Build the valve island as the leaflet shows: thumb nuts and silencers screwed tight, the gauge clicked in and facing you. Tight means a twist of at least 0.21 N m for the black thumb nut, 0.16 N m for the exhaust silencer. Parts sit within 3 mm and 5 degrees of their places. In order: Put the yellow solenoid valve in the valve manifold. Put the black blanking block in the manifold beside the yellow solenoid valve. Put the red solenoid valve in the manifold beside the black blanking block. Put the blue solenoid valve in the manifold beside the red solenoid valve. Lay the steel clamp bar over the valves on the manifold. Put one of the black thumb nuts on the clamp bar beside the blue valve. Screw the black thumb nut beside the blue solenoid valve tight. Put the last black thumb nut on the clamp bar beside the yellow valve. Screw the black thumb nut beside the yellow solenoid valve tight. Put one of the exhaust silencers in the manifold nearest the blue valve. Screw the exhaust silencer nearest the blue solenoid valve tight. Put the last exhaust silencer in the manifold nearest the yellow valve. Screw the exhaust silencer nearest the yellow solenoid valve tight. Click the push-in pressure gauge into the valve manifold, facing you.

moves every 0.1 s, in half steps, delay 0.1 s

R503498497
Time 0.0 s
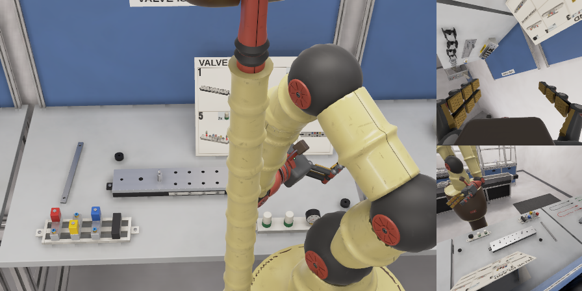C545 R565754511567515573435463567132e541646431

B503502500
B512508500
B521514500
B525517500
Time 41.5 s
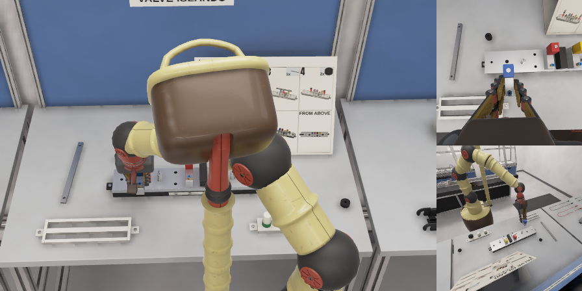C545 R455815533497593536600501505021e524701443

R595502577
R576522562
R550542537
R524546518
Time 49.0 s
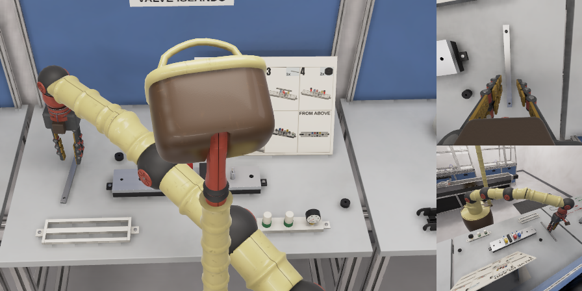C545 R394834567500600500400500506036e470764494

R505534497
R507522495502500501472
R505514494
R507504495
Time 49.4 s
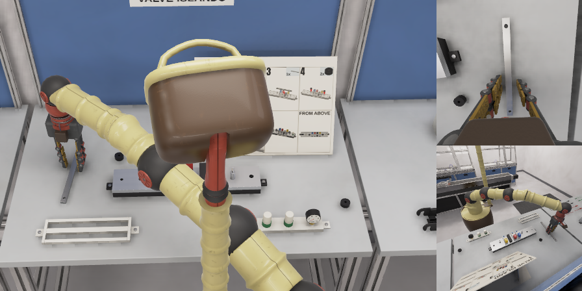C545 R394840567500600500400500506036e471764493

hold
hold
R504498495
hold
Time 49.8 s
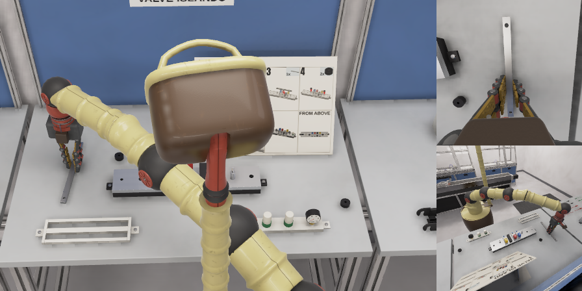C545 R394840567500600500400500506016e471764493

hold
R504488495
R505474497500502500500
R512448495500506500500
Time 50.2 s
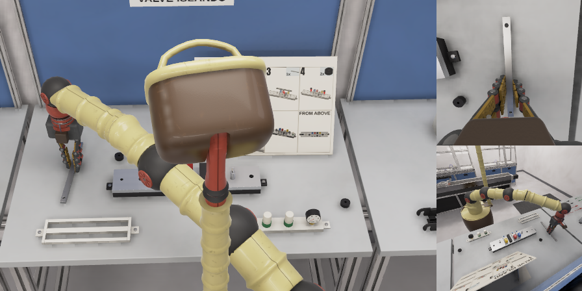C545 R394839567500600500400500506015e470764493

R522428492500512500500
R544428488500522500500
R565446485500532500500e536418488
R585462483499540502500
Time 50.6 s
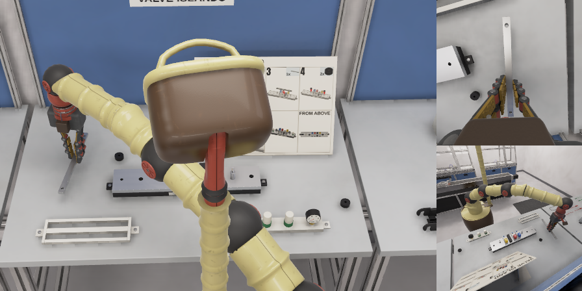C545 R402827565500600500402500521015e477748490

R596466482499542502500
R609470479498542499500
R619468477498544499500
R624466477498548499500
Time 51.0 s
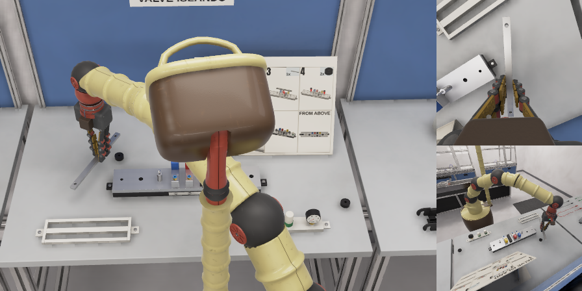C545 R423822561499600501413499550015e492726484

R630466476498550499500
R630466476497550497500
R630468476497548497500
R629468478500548497500
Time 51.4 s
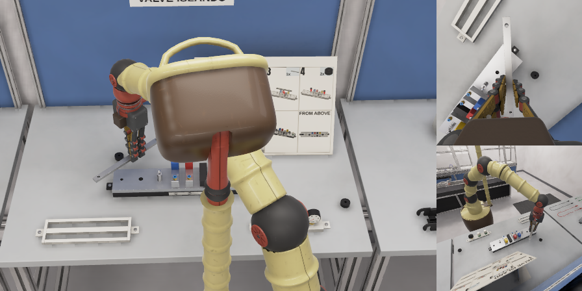C545 R449816557499600500436499577015e508711475

R629466478500550497500
R630466476498550499500
R627472476498550499500
R620486478498548499500
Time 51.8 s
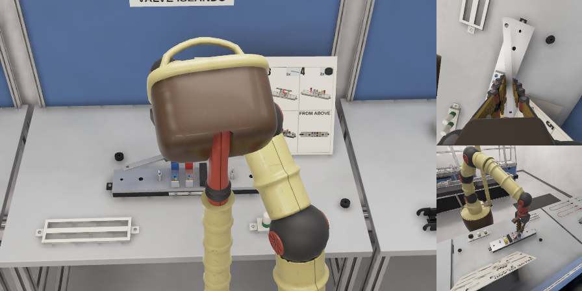C545 R476811552499600501467499595015e523701466

R601506483497546497500
R576524488497538497500
R542538494500524497500
R518538497501512498500
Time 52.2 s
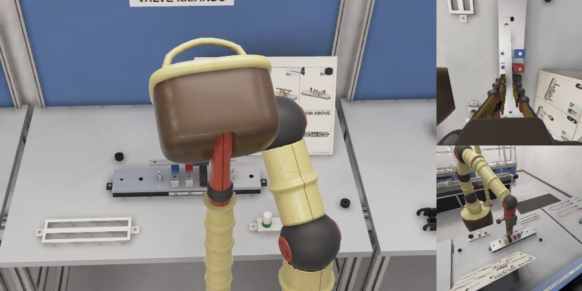C545 R492816549500600500494500600015e529700463

R504526498
R503512497
hold
hold
